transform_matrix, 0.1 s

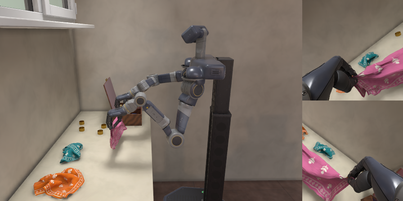R 558 30 1019, 29 4 -96, 95 13 29, 0, tips 16 35 123, 21 47 124, 5 45 124, -12 47 122, -27 49 109. L 530 297 1019, 29 3 -96, -95 -10 -29, 0, tips 15 -34 123, 21 -47 125, 4 -42 122, -12 -47 122, -28 -49 109. Base. Camera 164 1476 1542, 11 -95 -29, -99 -12 0
right matrix: -0.138 0.948 0.287 0.558 0.990 0.133 0.037 0.030 -0.003 0.290 -0.957 1.019; gripper: 0.000; thumb: 0.016 0.035 0.123; index: 0.021 0.047 0.124; middle: 0.005 0.045 0.124; ring: -0.012 0.047 0.122; little: -0.027 0.049 0.109
left matrix: 0.107 -0.951 0.289 0.530 -0.994 -0.101 0.034 0.297 -0.003 -0.291 -0.957 1.019; gripper: 0.000; thumb: 0.015 -0.034 0.123; index: 0.021 -0.047 0.125; middle: 0.004 -0.042 0.122; ring: -0.012 -0.047 0.122; little: -0.028 -0.049 0.109
base: 0.000 0.000 0.000

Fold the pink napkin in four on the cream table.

right matrix: -0.138 0.932 0.334 0.593 0.990 0.131 0.044 0.033 -0.002 0.337 -0.942 1.024; thumb: 0.020 0.069 0.106; index: 0.018 0.026 0.114; middle: 0.005 0.036 0.119; little: -0.027 0.050 0.109
left matrix: 0.124 -0.935 0.332 0.558 -0.992 -0.118 0.040 0.301 0.002 -0.334 -0.942 1.023; thumb: 0.020 -0.068 0.106; index: 0.018 -0.026 0.113; middle: 0.005 -0.036 0.119; little: -0.027 -0.050 0.109
